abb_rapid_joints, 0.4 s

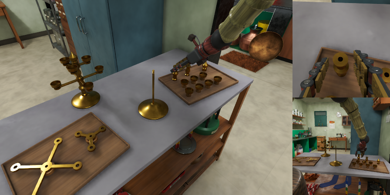R joints 39 49 22 67 78 30 69, 767 -430 884, 69 6 -72, 9 -100 0, 50. Torso joints 258. Camera 260 232 1348, 59 -51 -63, -67 -74 -2
MoveAbsJ [39.4,48.8,22.1,67.4,78.0,29.7,68.5], vmax, fine, tool0;
g_MoveTo 50.0;
Set_torso [257.6];

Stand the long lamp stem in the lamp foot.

MoveAbsJ [38.9,51.4,23.3,65.0,80.9,28.8,66.2], vmax, fine, tool0;
g_MoveTo 9.9;
